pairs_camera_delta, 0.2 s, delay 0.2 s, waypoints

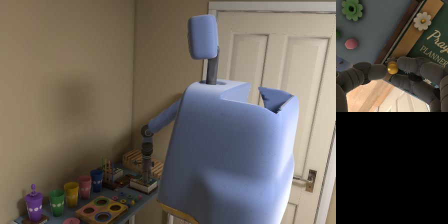R -148 473 1950, -5 97 25, 2 -25 97, 9, tips 0 -19 159, 15 16 160, -15 10 160. Base. Camera 1034, 6 -96 -26

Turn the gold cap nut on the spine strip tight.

position x=-1 y=+1 z=-3 rotation rx=-1.3 ry=+19.3 rz=+5.1 grip=-9 thumb thumb_x=+0 thumb_y=+5 thumb_z=-2 index index_x=+0 index_y=-5 index_z=-2 middle middle_x=+0 middle_y=-3 middle_z=-1
